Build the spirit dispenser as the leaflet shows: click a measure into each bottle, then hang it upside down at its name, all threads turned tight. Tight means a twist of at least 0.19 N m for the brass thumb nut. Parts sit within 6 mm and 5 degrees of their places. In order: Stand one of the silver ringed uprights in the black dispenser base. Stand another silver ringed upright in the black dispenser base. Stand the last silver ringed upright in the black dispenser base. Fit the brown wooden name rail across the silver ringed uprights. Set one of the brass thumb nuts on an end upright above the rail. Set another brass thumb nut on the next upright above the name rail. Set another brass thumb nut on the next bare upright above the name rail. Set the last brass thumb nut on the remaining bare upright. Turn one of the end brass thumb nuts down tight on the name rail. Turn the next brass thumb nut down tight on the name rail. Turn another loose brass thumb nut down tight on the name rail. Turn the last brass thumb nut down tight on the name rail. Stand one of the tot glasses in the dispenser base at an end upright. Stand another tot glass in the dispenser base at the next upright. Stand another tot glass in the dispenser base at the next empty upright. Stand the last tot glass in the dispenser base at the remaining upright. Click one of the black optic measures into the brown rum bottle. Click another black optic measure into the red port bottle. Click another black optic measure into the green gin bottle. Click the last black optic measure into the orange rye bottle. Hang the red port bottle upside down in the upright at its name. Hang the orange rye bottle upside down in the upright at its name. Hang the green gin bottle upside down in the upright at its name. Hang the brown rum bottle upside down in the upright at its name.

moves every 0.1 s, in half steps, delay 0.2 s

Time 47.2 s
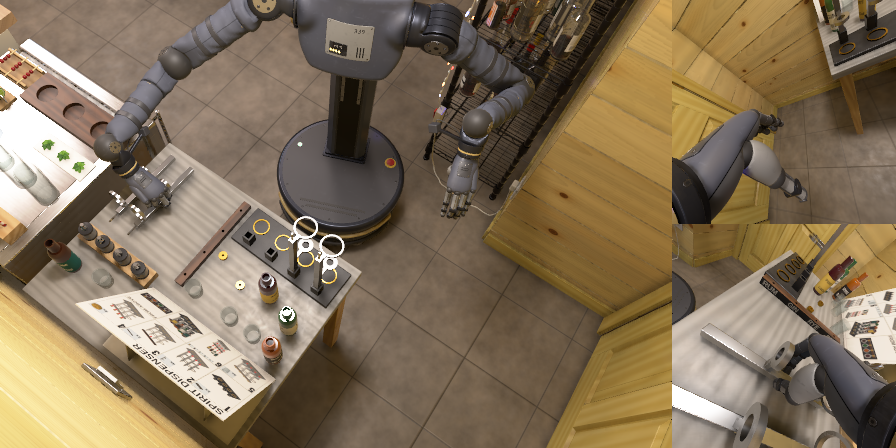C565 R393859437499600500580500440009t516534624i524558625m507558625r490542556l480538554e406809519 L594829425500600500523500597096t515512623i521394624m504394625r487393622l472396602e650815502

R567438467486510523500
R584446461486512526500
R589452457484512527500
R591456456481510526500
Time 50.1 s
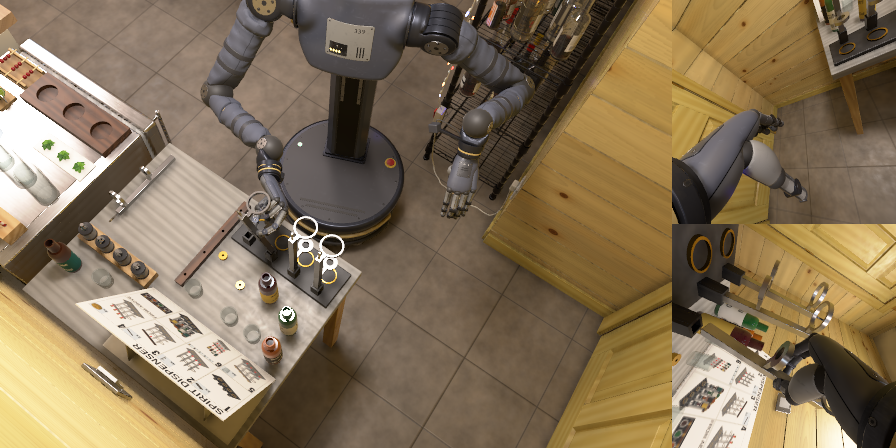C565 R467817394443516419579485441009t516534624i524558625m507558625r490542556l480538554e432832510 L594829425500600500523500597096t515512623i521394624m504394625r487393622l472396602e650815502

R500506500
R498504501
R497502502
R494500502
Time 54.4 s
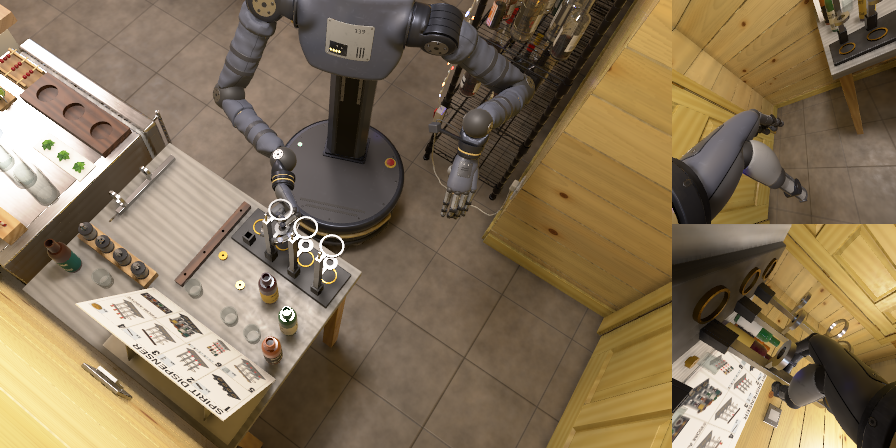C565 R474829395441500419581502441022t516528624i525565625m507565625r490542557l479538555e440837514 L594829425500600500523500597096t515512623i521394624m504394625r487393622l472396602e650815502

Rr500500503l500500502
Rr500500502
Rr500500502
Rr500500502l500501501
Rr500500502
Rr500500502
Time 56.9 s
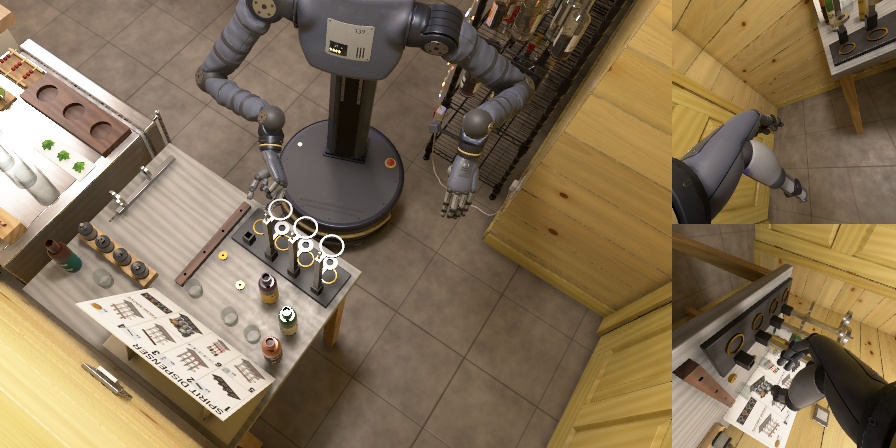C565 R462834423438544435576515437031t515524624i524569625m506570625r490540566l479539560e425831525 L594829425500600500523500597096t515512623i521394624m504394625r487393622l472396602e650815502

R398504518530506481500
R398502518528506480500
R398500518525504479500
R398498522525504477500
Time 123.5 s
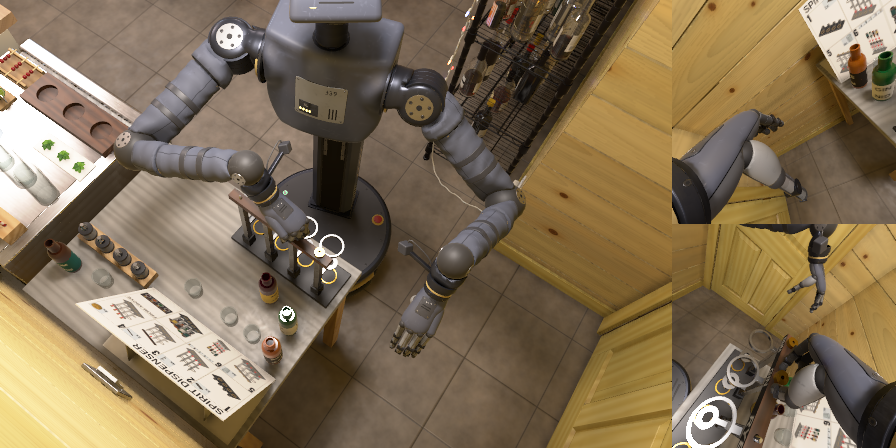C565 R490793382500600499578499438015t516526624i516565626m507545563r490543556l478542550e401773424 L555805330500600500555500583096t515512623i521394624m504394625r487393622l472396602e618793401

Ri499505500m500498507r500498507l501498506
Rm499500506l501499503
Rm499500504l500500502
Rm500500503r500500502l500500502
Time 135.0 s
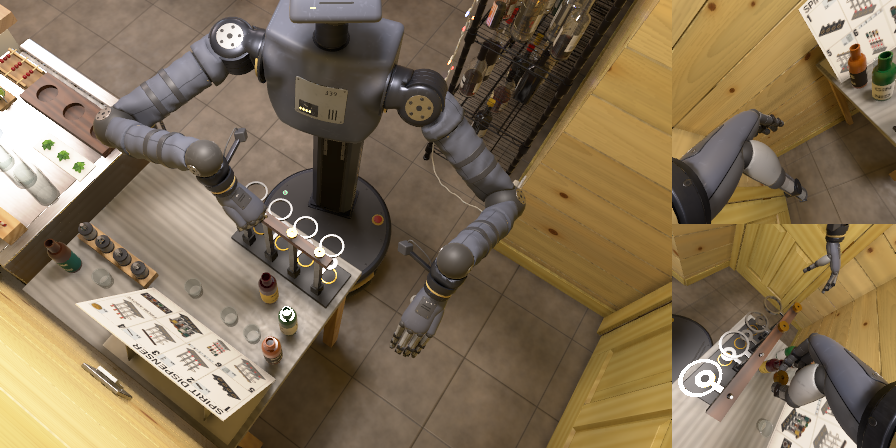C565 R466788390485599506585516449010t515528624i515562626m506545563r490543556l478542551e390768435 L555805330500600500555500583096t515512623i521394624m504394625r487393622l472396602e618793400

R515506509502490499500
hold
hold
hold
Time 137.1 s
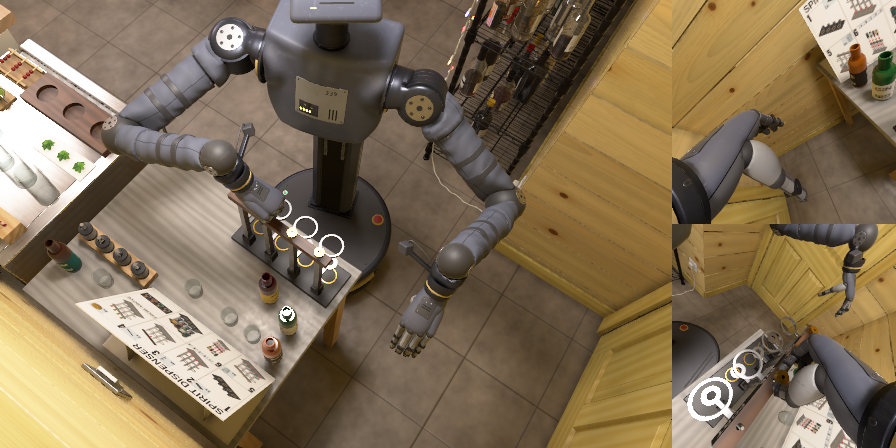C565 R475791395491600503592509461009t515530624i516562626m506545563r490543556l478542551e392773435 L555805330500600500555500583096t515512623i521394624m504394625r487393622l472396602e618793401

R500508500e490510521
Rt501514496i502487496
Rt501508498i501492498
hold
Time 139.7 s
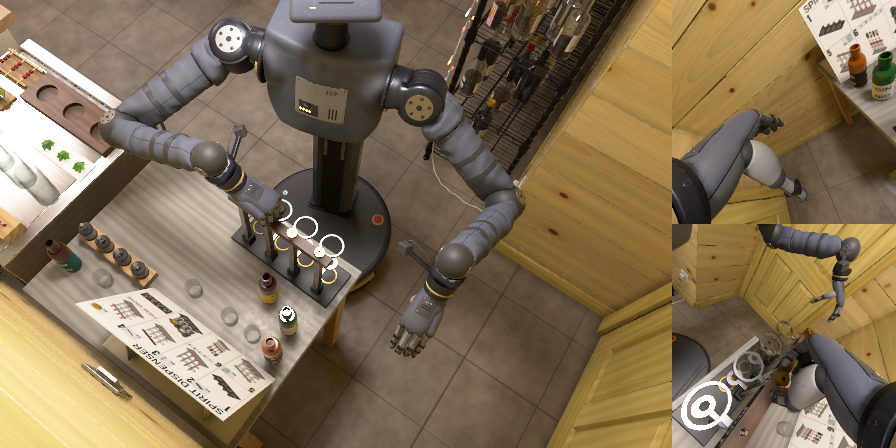C565 R475793395501600499592498461022t515521624i515573625m506543574r490540566l478540559e389776441 L555805330500600500555500583096t515512623i521394624m504394625r487393622l472396602e618793401

R476454485498512497500
R451472475498520497500
R426498469497526495500
R412520470498528494500
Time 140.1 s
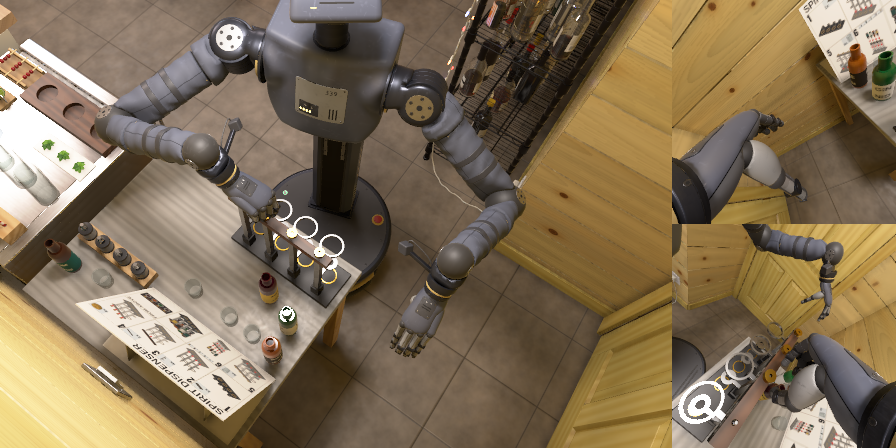C565 R471785392503600498589497455022t515521624i515573625m506543574r490540566l479539560e388772441 L555805330500600500555500583096t515512623i521394624m504394625r487393622l472396602e618793401

R407536474498528494500
R407544476497528495500
R408546478498526497500
R408546483498524497500
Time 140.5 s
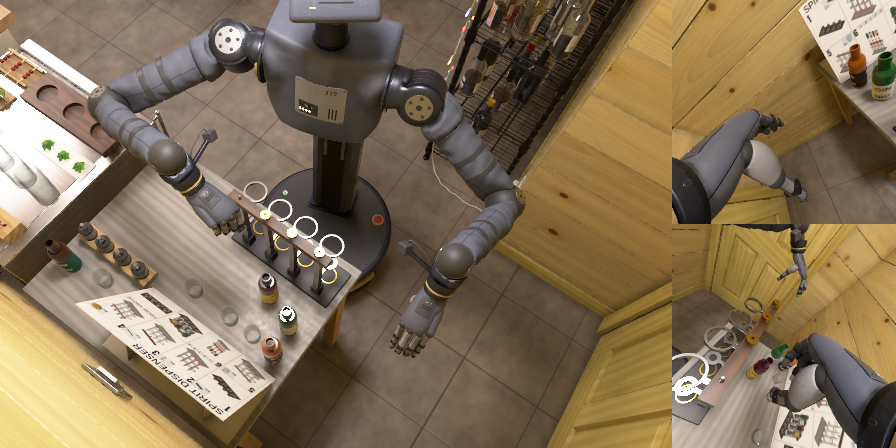C565 R451790385507600496577492437022t515521624i515573625m506543574r490540566l479539560e381773455 L555805330500600500555500583096t515512623i521394624m504394625r487393622l472396602e618793401

R408546485498524497500
R407546488499522498500
R407548488501522497500
R409548487501522497500
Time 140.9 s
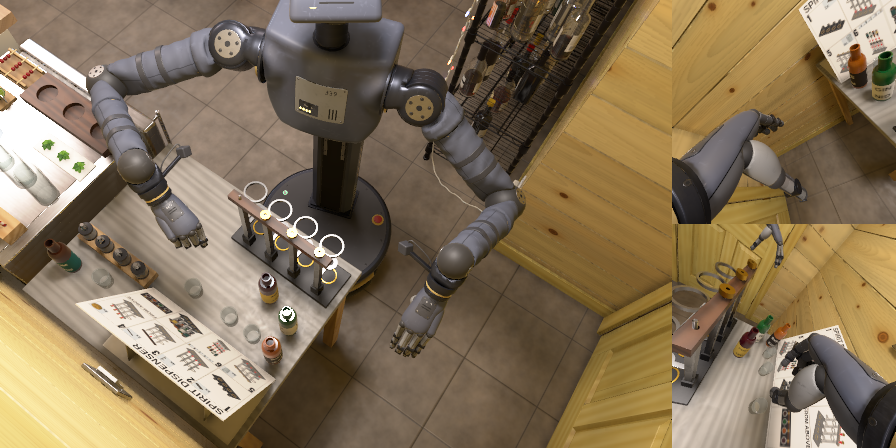C565 R431800381509599493564489424022t515521624i515573625m506543574r490540566l479539560e378773471 L555805330500600500555500583096t515512623i521394624m504394625r487393622l472396602e618793401

R409548487501520497500
R408550490501520497500
R408550490500522500500e498494515
R410550489501522502500
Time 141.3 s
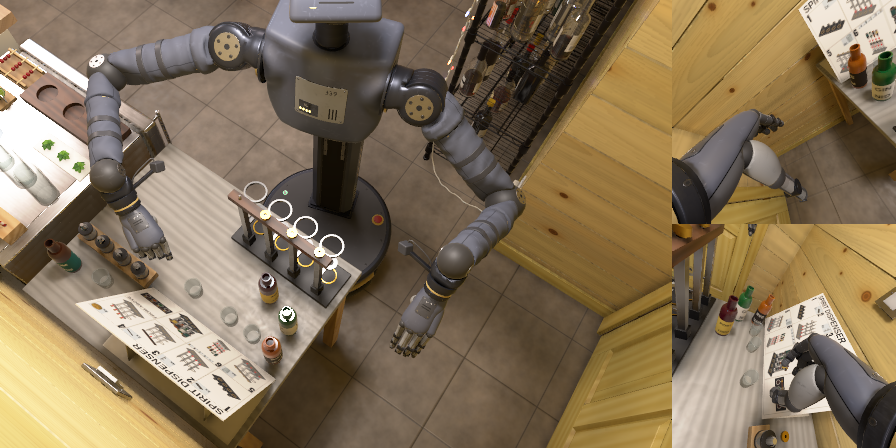C565 R410811379510599492551488415022t515521624i515573625m506543574r490540566l479539560e377773479 L555805330500600500555500583096t515512623i521394624m504394625r487393622l472396602e618793401

R410552489503520501500
R414554488504520500500
R417556484504520502500
R421560479506522506500
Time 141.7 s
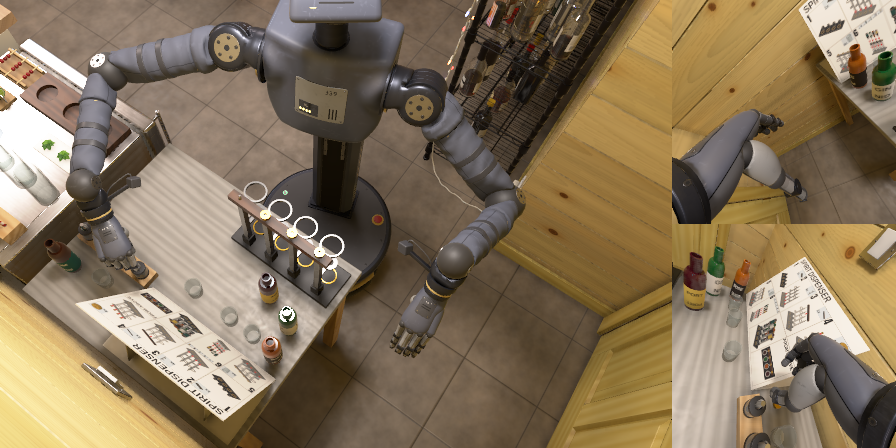C565 R390823376510599492536489407022t515521624i515573625m506543574r490540566l479539560e377773480 L555805330500600500555500583096t515512623i521394624m504394625r487393622l472396602e618793401

R432564472507524507500
R459566462508524509500
R484564456508522509500
R504550462505516508500
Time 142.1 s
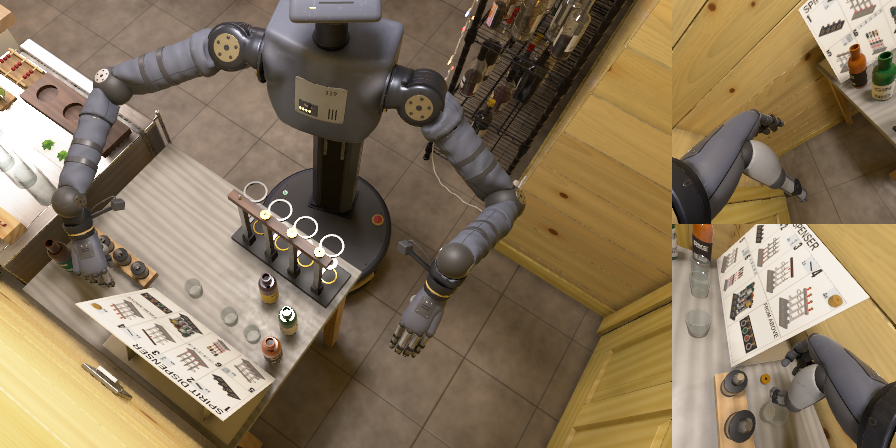C565 R373837371505600496520495402022t515521624i515573625m506543574r490540566l479539560e379779474 L555805330500600500555500583096t515512623i521394624m504394625r487393622l472396602e618793401

R513530475502510506500
R511514488
R503504498501502502500
hold
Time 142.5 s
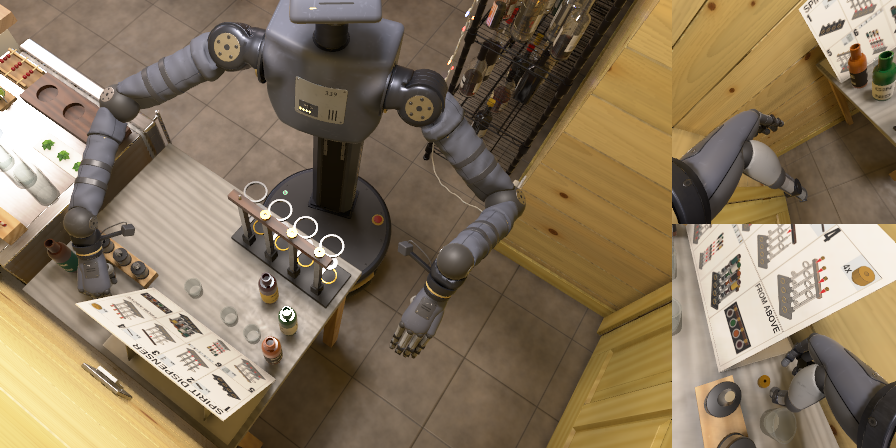C565 R374846364501600499510499400022t515521624i515573625m506543574r490540566l479539560e383784465 L555805330500600500555500583096t515512623i521394624m504394625r487393622l472396602e618793401

hold
hold
R503508501
R501522502
R500538500
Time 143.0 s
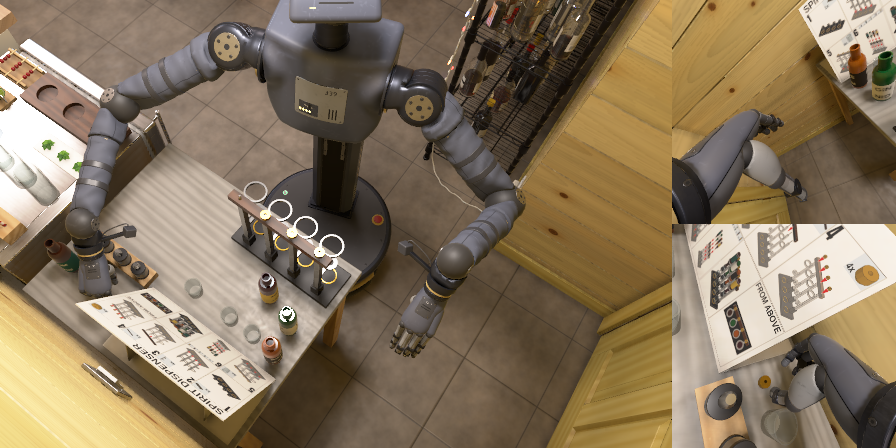C565 R374846364500600500509500400022t515521624i515573625m506543574r490540566l479539560e383784465 L555805330500600500555500583096t515512623i521394624m504394625r487393622l472396602e618793401

R499548498
R500550500
R501544502
R500530500
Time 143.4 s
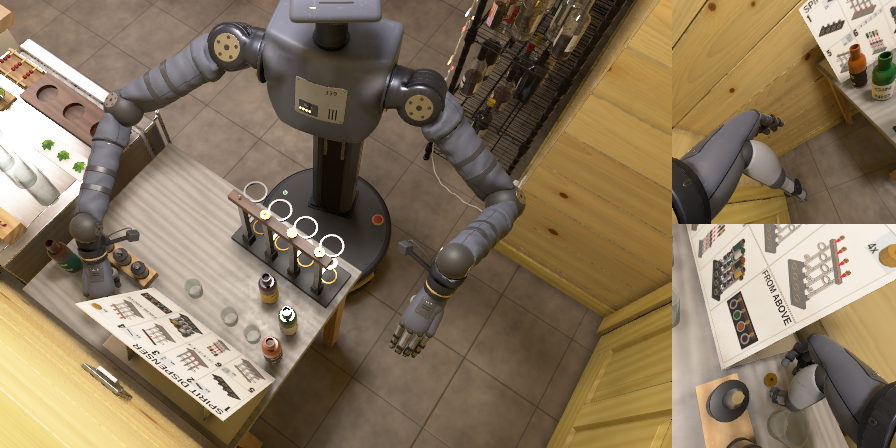C565 R374854364500600500509500400022t515521624i515573625m506543574r490540566l479539560e385788463 L555805330500600500555500583096t515512623i521394624m504394625r487393622l472396602e618793401

R500516500
R500506500
hold
hold
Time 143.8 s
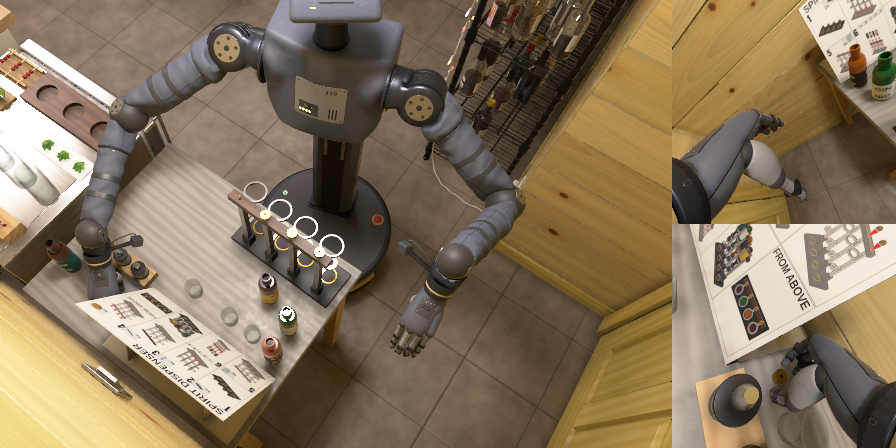C565 R374861364500600500509500400022t515521624i515573625m506543574r490540566l479539560e387791462 L555805330500600500555500583096t515512623i521394624m504394625r487393622l472396602e618793401

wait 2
Rt500504500i500496500
hold
Rt500504500i500496500
Rt500503500i500496500
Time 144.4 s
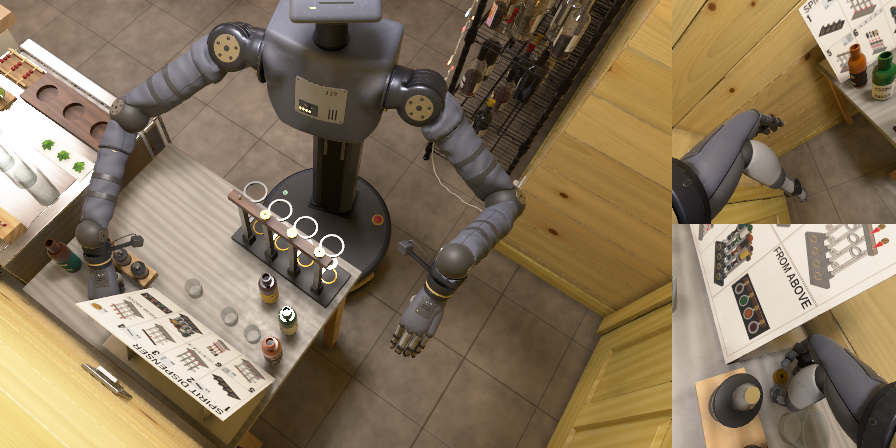C565 R374861364500600500509500400020t515522624i515571625m506543574r490540566l479539560e387791462 L555805330500600500555500583096t515512623i521394624m504394625r487393622l472396602e618793401

Rt500503500i500496500
Rt500503500i500496500
Rt500503500i500496500
Rt500503500i500496500
Rt500503500i500498500
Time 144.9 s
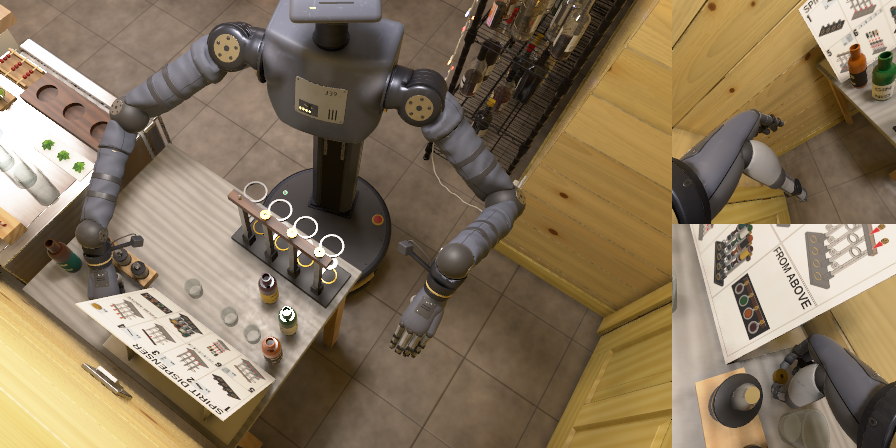C565 R374861364500600500509500400012t515528624i515566625m506543574r490540566l479539560e387791462 L555805330500600500555500583096t515512623i521394624m504394625r487393622l472396602e618793401

Ri500496499
Rt501510497i502489496m500500498r500501498l500501498
Rt501518494i503481493m500500497r500500497l501500497
Rt501521493i503480493m500500497r500500497
Rt502521493m500500497r500500497l501500497
Rm500500497r500500497
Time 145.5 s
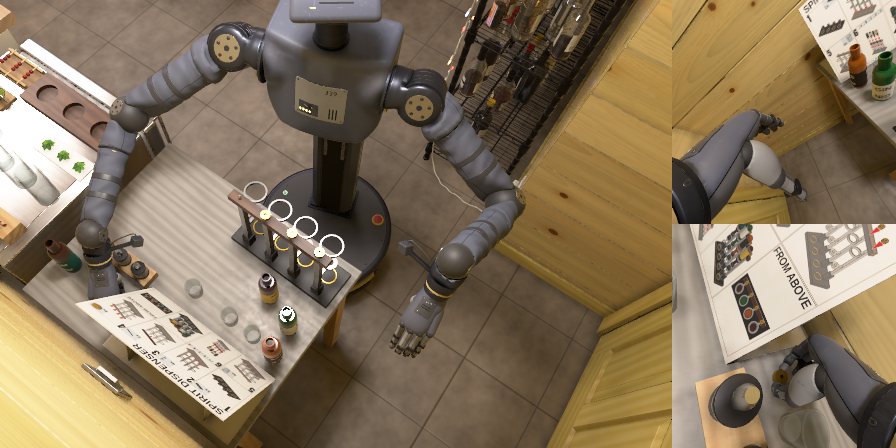C565 R374861364500600500509500400009t515529624i516563625m507543572r490540565l479539558e387791462 L555805330500600500555500583096t515512623i521394624m504394625r487393622l472396602e618793401

Rm500500497r500500497l500500498
Rt502519494m500500497r500500497l500500498
hold
Rm500500497r500501497l500501498
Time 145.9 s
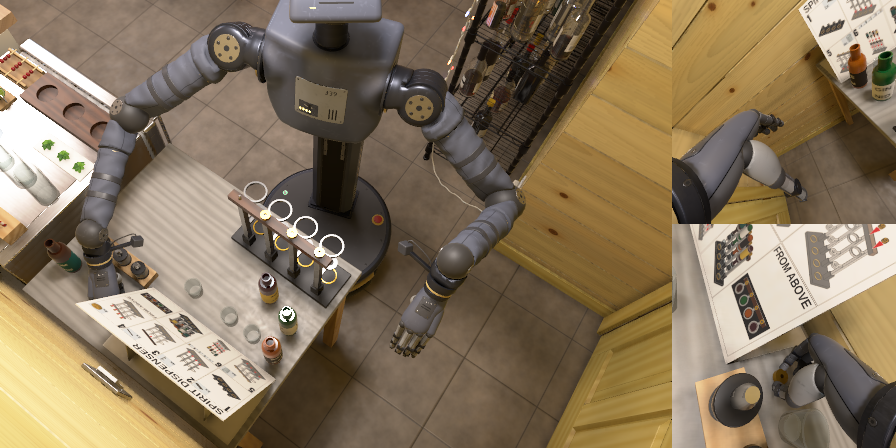C565 R374861364500600500509500400008t515530624i515563625m507543568r490540561l479539555e387791462 L555805330500600500555500583096t515512623i521394624m504394625r487393622l472396602e618793401

hold
Rm500500497l500501498
hold
Rm500501498r499501499l500501499
R500494500
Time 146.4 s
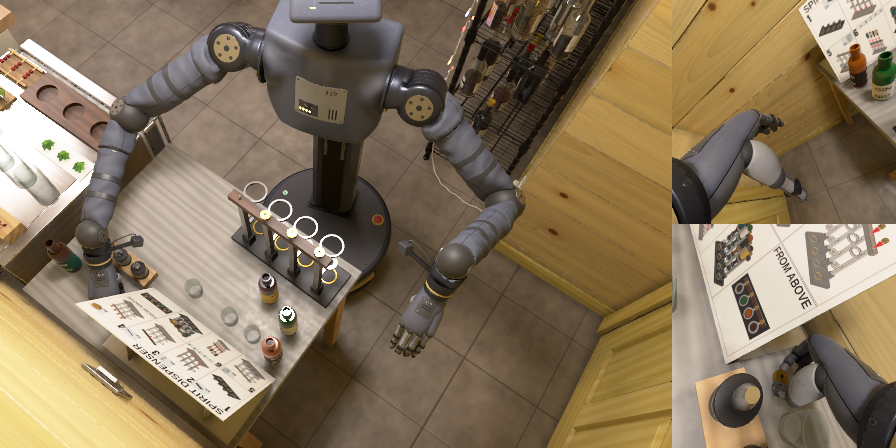C565 R374861364500600500509500400009t515530624i515563625m507544564r491541557l479541552e387791462 L555805330500600500555500583096t515512623i521394624m504394625r487393622l472396602e618793401

R500486500
R498468504502508499500m500501500r500501499l500501499e485478510
R494446506504520495500
R492424510508530490500
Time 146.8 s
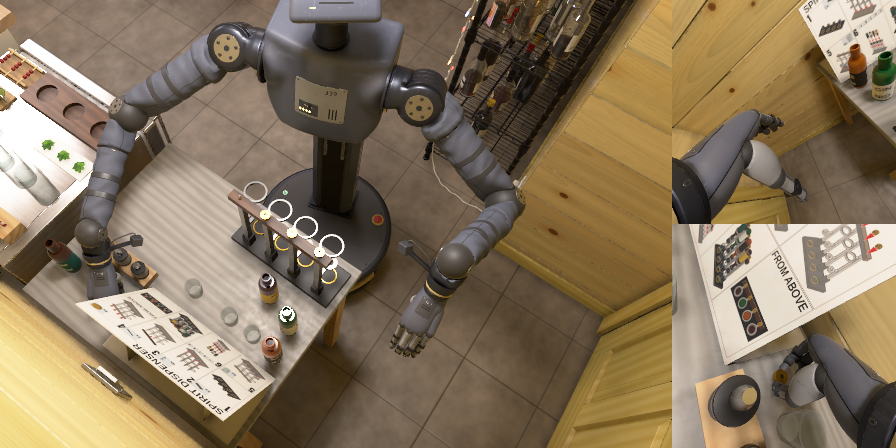C565 R374859364500600500508500400009t515530624i515563625m507544563r490541557l478541551e387790462 L555805330500600500555500583096t515512623i521394624m504394625r487393622l472396602e618793401

R494408516511540484500
R502400515513544480500
R518402510515542479500
R537408502514536481500
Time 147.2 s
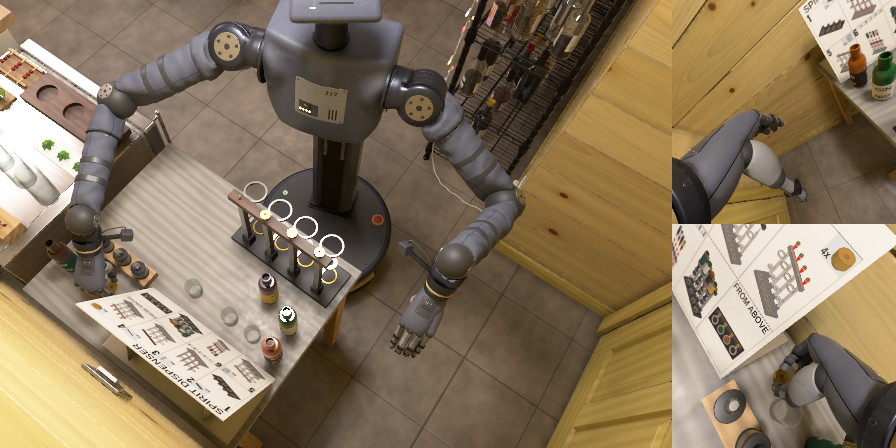C565 R373842367510599505483507402009t515530624i515563625m507545563r490542556l478542551e382782466 L555805330500600500555500583096t515512623i521394624m504394625r487393622l472396602e618793401

R557416492512530485500
R572426483509522492500
R584438475509514499500
R589444469506508506500e511488446
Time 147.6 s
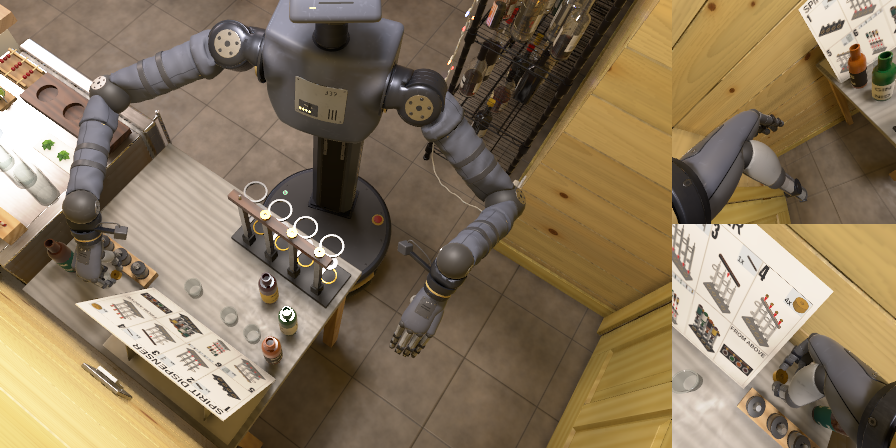C565 R383822367524597510460519410009t515530624i515563625m507545563r490542556l478542551e380776466 L555805330500600500555500583096t515512623i521394624m504394625r487393622l472396602e618793401

R589444465504502510500
R585442462501496513500
R581438460501494516500
R571432459501492516500
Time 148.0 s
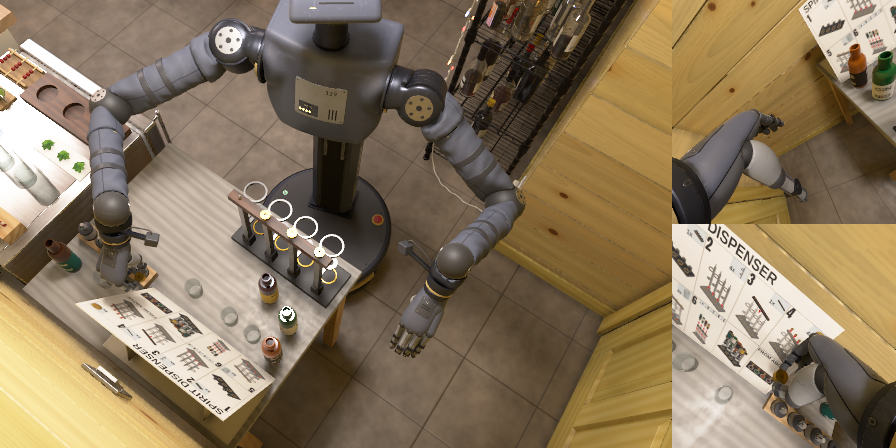C565 R402809360519597512455520413009t515530624i515563625m507545563r490542556l478542551e382774454 L555805330500600500555500583096t515512623i521394624m504394625r487393622l472396602e618793400

R560426460499492513500
R544434469498494508500
R528452480499496506500
R514472489
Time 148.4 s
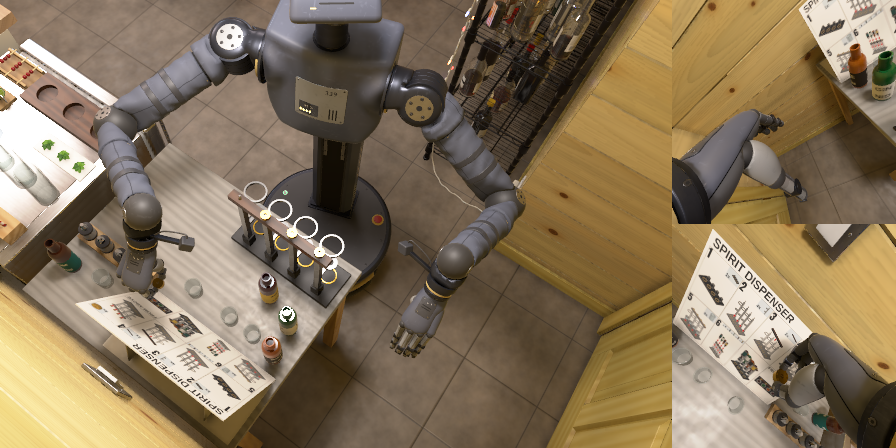C565 R417794351508599512458515411009t515530624i515563625m507545563r490542556l478542551e389769438 L555805330500600500555500583096t515512623i521394624m504394625r487393622l472396602e618793400

R504488495
R500498500500500500500
hold
hold
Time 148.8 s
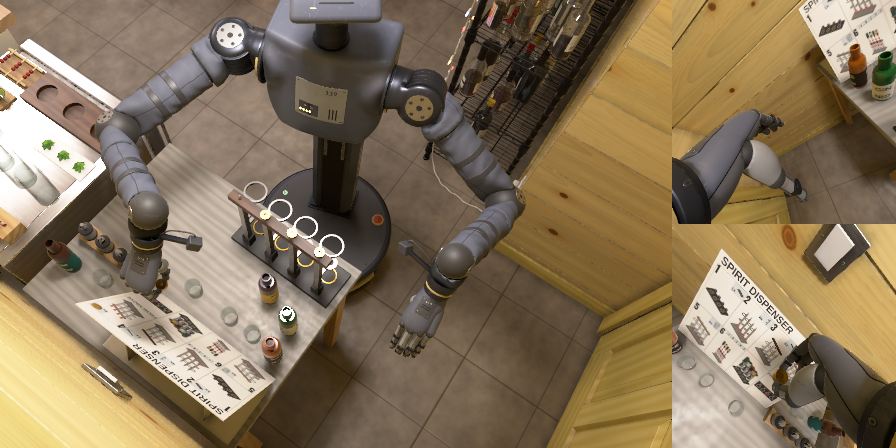C565 R419789349506599512458514410009t515530624i515563625m507545563r490542556l478542551e391766433 L555805330500600500555500583096t515512623i521394624m504394625r487393622l472396602e618793400

hold
B499500500
B493500500
B483500501
B470500502
B459500503
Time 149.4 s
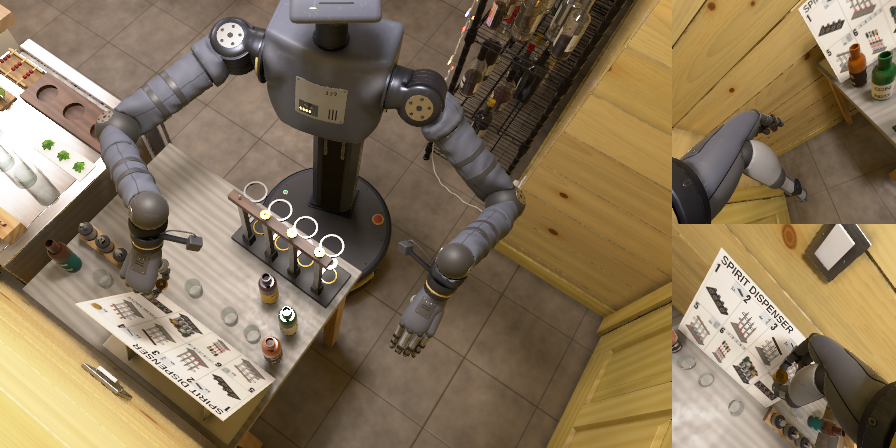C565 R419789350506599513458514410009t515530624i515563625m507545563r490542556l478542551e392766434 L555805330500600500555500583096t515512623i521394624m504394625r487393622l472396602e618793402

Rt503520493r500501500 B450500504
B443500504
B439500504
B438500505
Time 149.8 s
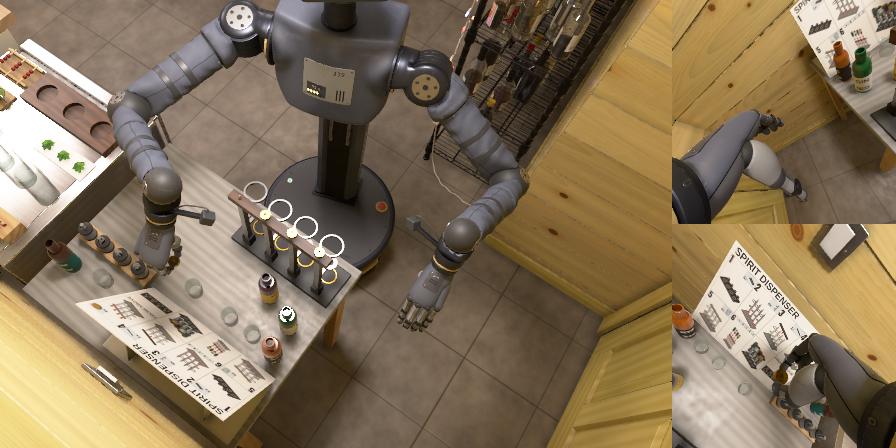C565 R426789366506599513459514410009t515530624i515563625m507545563r490542556l478542551e397766449 L562805347500600500555500584096t515512623i521394624m504394625r487393622l472396602e624793418

B439500505
B442500504
B448500503
B457500503
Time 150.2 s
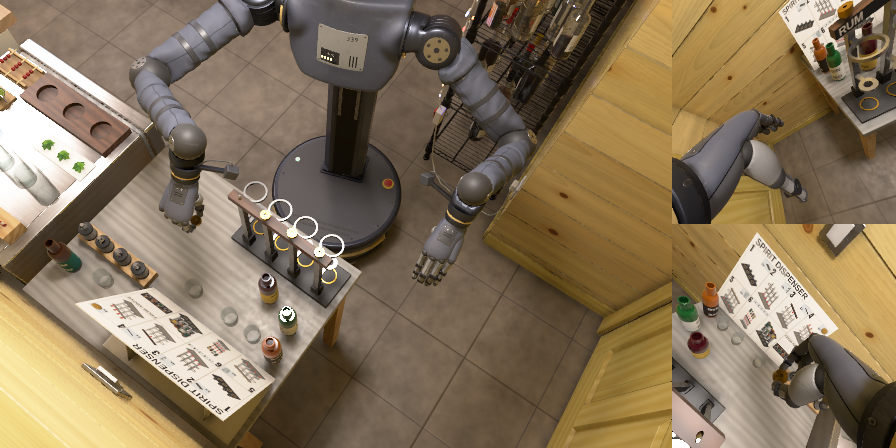C565 R436789391506599512460514409009t516530624i515563625m507545563r490543556l478542551e406766474 L572805374500600500554500584096t515512623i521394624m504394625r487393622l472396602e634793446

B467500503
B479500502
B491500501
hold
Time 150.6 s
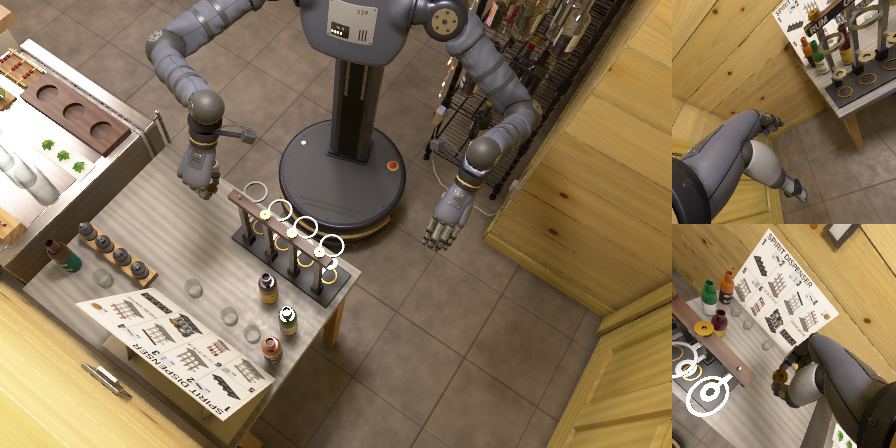C565 R443788410505599512461513409009t516530624i515563625m507545563r490543556l478542551e413766491 L579805394500600499553500585096t515512623i521394624m504394625r487393622l472396602e640793466

Rt501519494
hold
hold
hold
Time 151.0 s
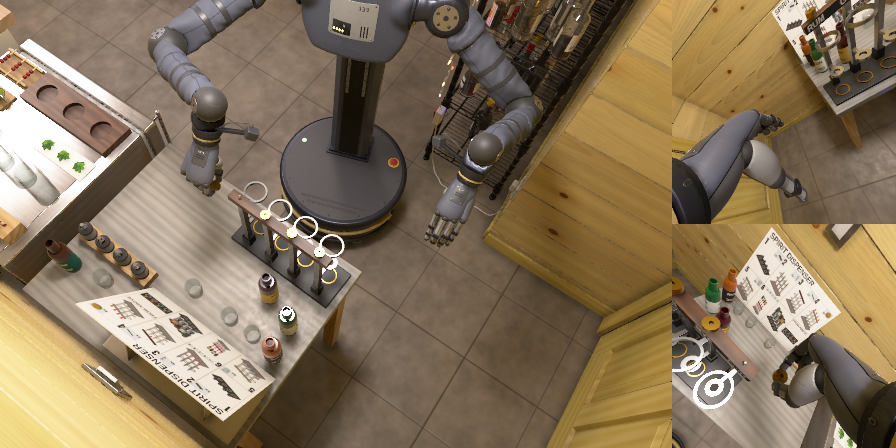C565 R444789410505599513461514409009t516530624i515563625m507545563r490543556l478542551e413766493 L580805395500600500552500585096t515512623i521394624m504394625r487393622l472396602e641793468

hold
hold
R513500494501494502500
R530498488501486502500
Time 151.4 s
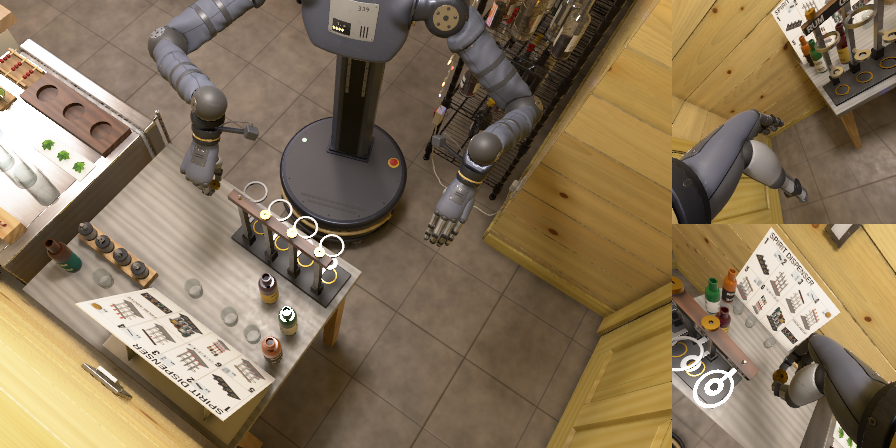C565 R444788411505599512461514409009t516530624i515563625m507545563r490543556l478542551e413766493 L580805395500600500553500585096t515512623i521394624m504394625r487393622l472396602e641793468

R549496481501474502500
R563496476500468504500
R554500480500472504500
R535502487501482502500
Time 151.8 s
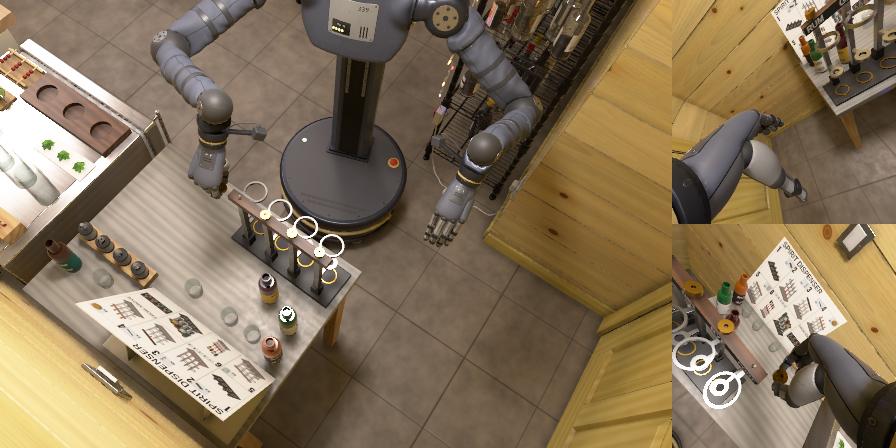C565 R450788408503599514471514405009t516530624i515563625m507545563r490543556l478542551e416766490 L580805395500600500553500585096t515512623i521394624m504394625r487393622l472396602e641793468

R514502496502490499500
hold
hold
hold
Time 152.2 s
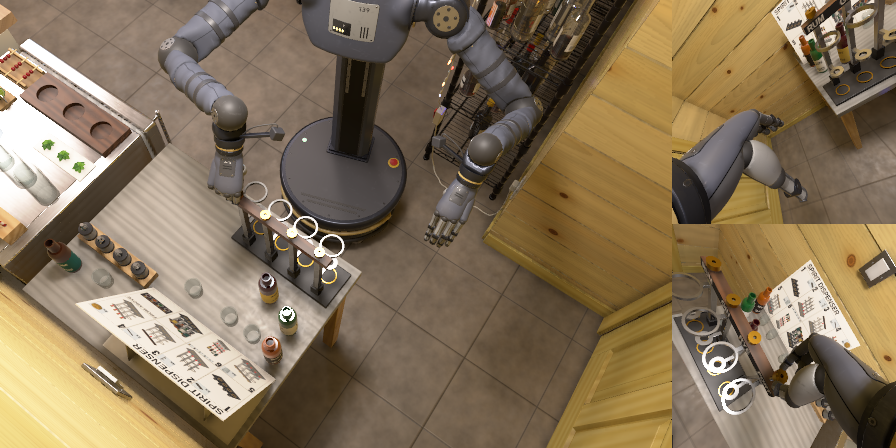C565 R458789405499599515486515402009t516530624i515563625m507545563r490543556l478542551e420765485 L580805395500600500553500585096t515512623i521394624m504394625r487393622l472396602e641793468

hold
R501504497
R499510498
R499512498
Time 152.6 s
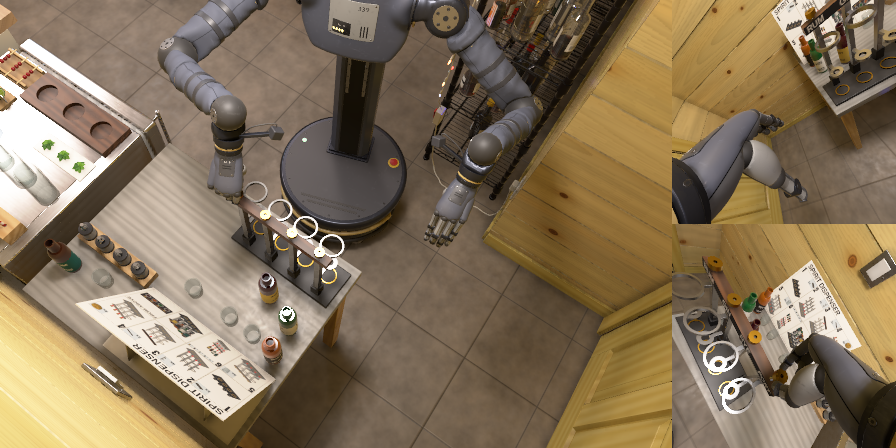C565 R458789405499599515486515402009t516530624i515563625m507545563r490543556l478542551e420765485 L580805395500600500553500585096t515512623i521394624m504394625r487393622l472396602e641793468

R500508500
R501504502
R500502504
hold
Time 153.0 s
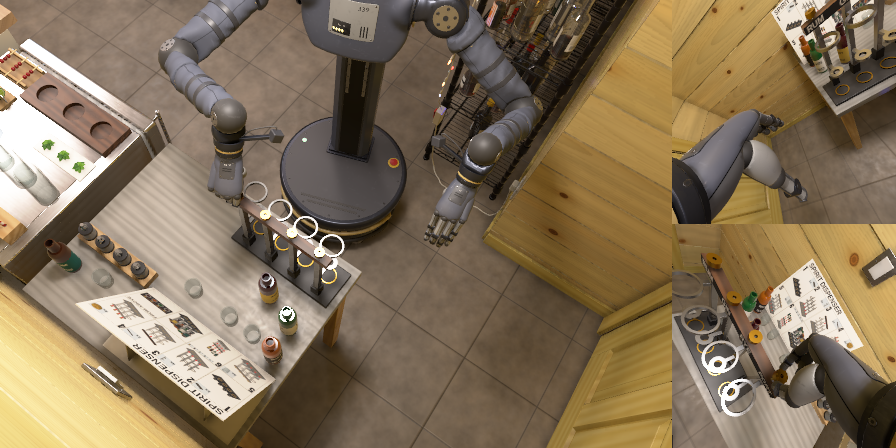C565 R458791405499599515486515402009t516530624i515563625m507545563r490543556l478542551e420766486 L580805395500600500553500585096t515512623i521394624m504394625r487393622l472396602e641793468

R500500504
R500500504
R500502504
R500500504
